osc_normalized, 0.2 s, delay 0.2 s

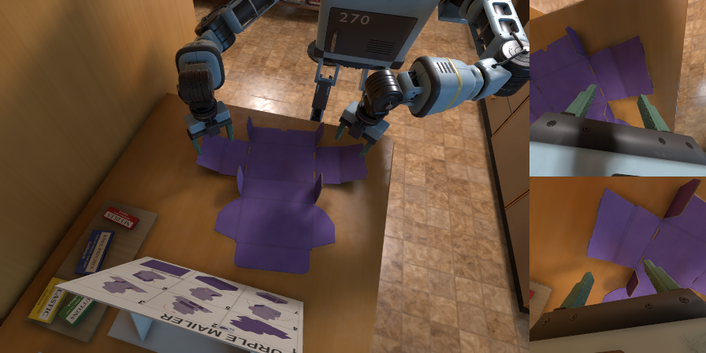R 589 -372 882, -3 6 -100, -69 72 7, 89. L 502 7 893, -9 -12 -99, 43 89 -15, 74. Base. Camera 1112 -96 1544, -55 -13 -82, -25 97 1

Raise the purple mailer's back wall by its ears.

[0.083, 0.135, -0.008, -0.016, -0.018, 0.399, -0.62, 0.030, -0.115, 0.020, -0.026, 0.021, -0.386, -0.34, 0.000, 0.000, 0.000]
